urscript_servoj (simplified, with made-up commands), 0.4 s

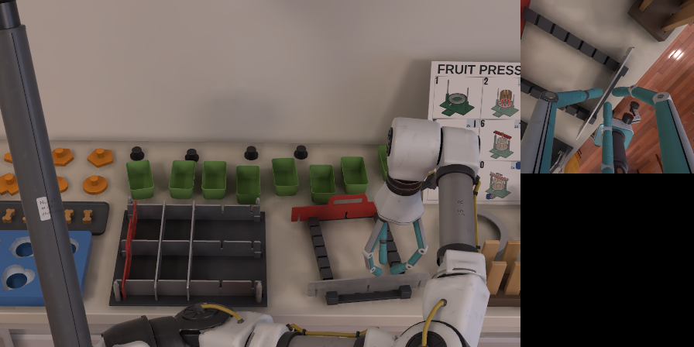R joints 86 144 -49 105 -61 104 -14, 226 -572 918, 0 1 -100, -98 22 0, 18, tips 0 -15 199, 14 8 199, -13 8 199. Torso joints 69. Base. Camera -563 -7 1980, 69 -27 -67, -34 -94 3
servoj([1.5084, 2.5048, -0.8571, 1.8316, -1.0614, 1.8096, -0.2391])
rq_move(228)
set_thumb([0.000, -0.015, 0.199])
set_index([0.014, 0.008, 0.199])
set_middle([-0.013, 0.008, 0.199])
set_torso([0.069])
set_base([0.000, 0.000, 0.0000])

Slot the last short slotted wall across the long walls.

servoj([1.5115, 2.5068, -0.8655, 1.8376, -1.0687, 1.8049, -0.2379])
rq_move(229)
set_middle([-0.014, 0.008, 0.199])
